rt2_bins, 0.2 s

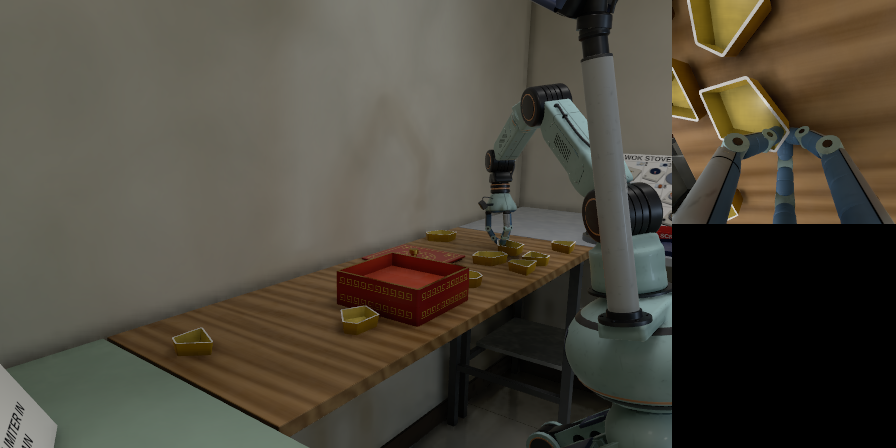R 397 -349 35, -14 11 -98, 76 -63 -18, 0, tips 0 -8 146, 5 5 146, -6 5 145. Base. Camera -391 1294 447, 66 -73 -20, -74 -67 0

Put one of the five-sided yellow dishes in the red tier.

0 126 145 151 128 128 140 222 128 128 128 127 128 127 128 128 128 128 128 128
